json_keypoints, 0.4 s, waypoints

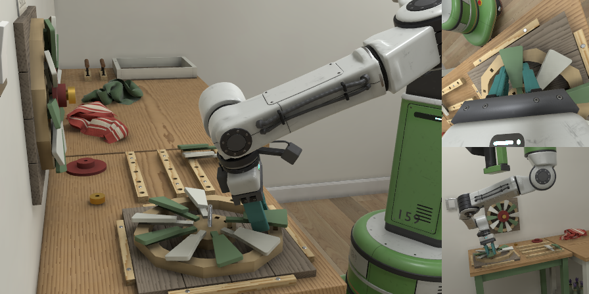R 756 -35 57, -36 10 -93, 78 58 -24, 32. Base. Camera 1448 435 483, -73 -60 -33, -64 77 2
{"arm": {"points": [799.5, -46.7, 167.9, 735.7, -50.3, 63.1, 776.0, -20.1, 50.4]}, "base": [0.0, 0.0, 0.000]}

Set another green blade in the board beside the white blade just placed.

{"arm": {"points": [799.2, -46.5, 155.6, 744.0, -43.7, 48.0, 767.2, -26.3, 40.7]}}
